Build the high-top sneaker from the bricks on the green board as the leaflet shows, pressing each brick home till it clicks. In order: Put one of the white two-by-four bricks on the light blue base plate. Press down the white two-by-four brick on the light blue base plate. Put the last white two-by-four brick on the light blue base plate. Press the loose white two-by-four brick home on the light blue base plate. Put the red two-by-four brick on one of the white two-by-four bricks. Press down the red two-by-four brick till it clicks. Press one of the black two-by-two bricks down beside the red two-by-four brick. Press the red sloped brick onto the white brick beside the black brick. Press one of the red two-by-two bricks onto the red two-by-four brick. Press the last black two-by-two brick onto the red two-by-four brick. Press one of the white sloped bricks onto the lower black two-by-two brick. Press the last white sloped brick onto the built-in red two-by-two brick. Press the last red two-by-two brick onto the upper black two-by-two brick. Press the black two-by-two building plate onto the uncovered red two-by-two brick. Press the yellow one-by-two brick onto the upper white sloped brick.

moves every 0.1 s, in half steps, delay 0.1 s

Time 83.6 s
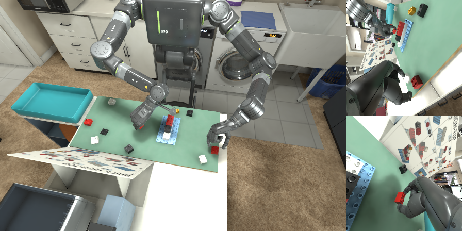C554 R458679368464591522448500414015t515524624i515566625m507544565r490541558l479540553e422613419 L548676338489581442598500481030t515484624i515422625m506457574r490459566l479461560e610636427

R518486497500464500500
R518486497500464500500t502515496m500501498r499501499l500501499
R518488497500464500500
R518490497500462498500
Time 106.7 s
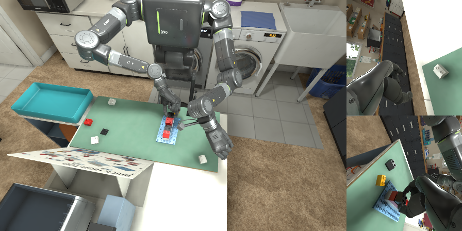C554 R496673378484581444596501473016t514525624i515566625m506545563r490543556l478542551e408605423 L550665327547587511477500597031t515485624i515422625m506457574r490459566l479461560e567642407

R500502502500498500500t504519495i502483495
R500508502t505524492i504478492
R499512504500498498500t505525492i504477492
R499516504
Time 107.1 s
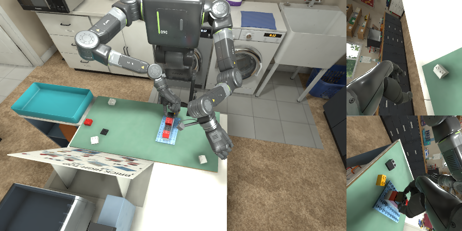C554 R496674378484581444597501474015t514525624i515566625m506545563r490543556l478542551e408606423 L550665328547587511477500597031t515485624i515422625m506457574r490459566l479461560e567642407

R498518502501500496500t506525492
R498518502
R498514502500500498500
R500514502
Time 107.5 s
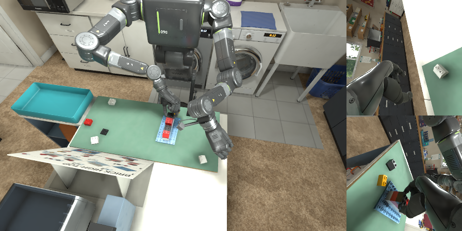C554 R496675378486581443597498474015t513526624i515566625m506545563r490543556l478542551e407608424 L550665328547587511477500597031t515485624i515422625m506457574r490459566l479461560e567642407

R500514502503500506500
R500514502506500509500
R500514502504500509500
hold
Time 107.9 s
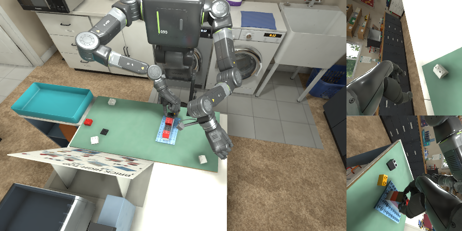C554 R496675378484581444597502475015t513525624i515566625m506545563r490543556l478542551e409606423 L550665328547587511477500597031t515485624i515422625m506457574r490459566l479461560e567642407

hold
hold
hold
R498506502t504513497i502489497
R500500502t499500500i500499500
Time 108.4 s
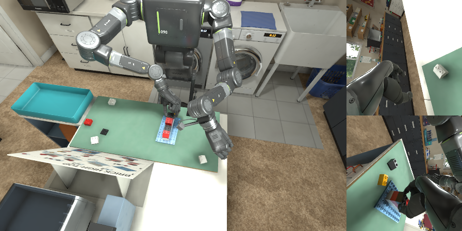C554 R496674378483581444597503475015t514525624i515566625m506545563r490543556l478542551e409606423 L550665328547587511477500597031t515485624i515422625m506457574r490459566l479461560e567642407

R500500502502500500500t500499500i500501500
Rt500499500i500501500
R498498502t500499500i500502500
R498494502t500498500i500503500
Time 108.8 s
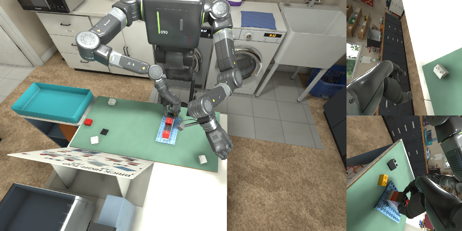C554 R496675378483581445597503475019t513523624i515568625m506545563r490543556l478542551e409606423 L550665327547587511477500597031t515485624i515422625m506457574r490459566l479461560e567642407

R498488502t501492500i500510500m500499504r500498503l501498503e502482498
R496482501m500498507r500497504l500499503e496480501
R486474499m500498508r500498506l500498504e485478507
R468468494500498500500t501498500m500500506l501498504e474470513
